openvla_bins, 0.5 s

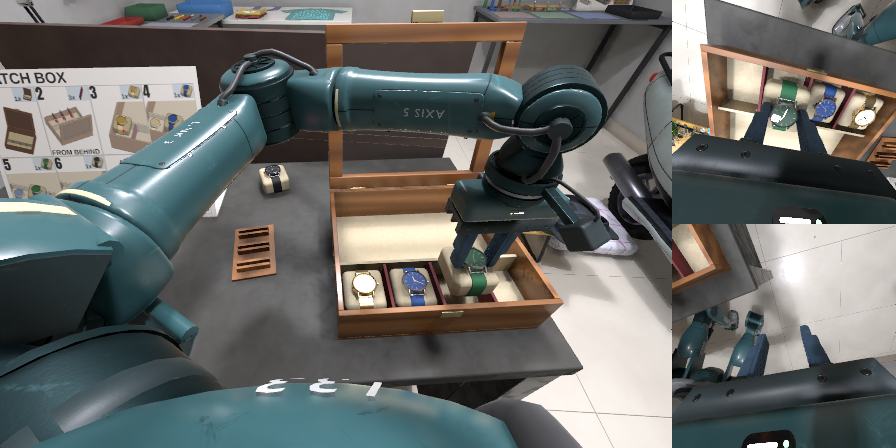R 417 102 230, 1 71 70, 100 2 -4, 45. L 194 47 400, 0 71 71, -100 4 -4, 37. Base. Head 32 45. Camera 436, 0 -71 -70

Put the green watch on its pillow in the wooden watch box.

128 128 128 128 128 128 104 128 135 135 128 128 128 72 128 128 128 128 128
